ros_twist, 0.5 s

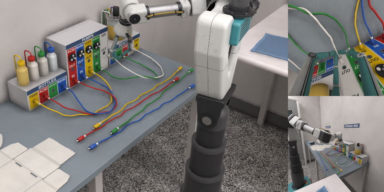R 596 -379 872, 26 -5 -96, 90 38 22, 2, tips 0 -4 200, 10 8 201, -5 3 200. Base. Camera -275 1092 1795, 37 -75 -55, -89 -46 3

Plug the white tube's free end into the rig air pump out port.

twist: {linear: {x: 0.017, y: -0.009, z: 0.001}, angular: {x: 0.01, y: -0.03, z: -0.02}}
gripper: {position: 0.001}
thumb: {thumb_x: 0.000, thumb_y: 0.000, thumb_z: 0.000}
index: {index_x: 0.000, index_y: 0.000, index_z: 0.000}
middle: {middle_x: 0.000, middle_y: 0.000, middle_z: 0.000}
cmd_vel: {linear: {x: 0.000, y: 0.000}, angular: {z: 0.000}}
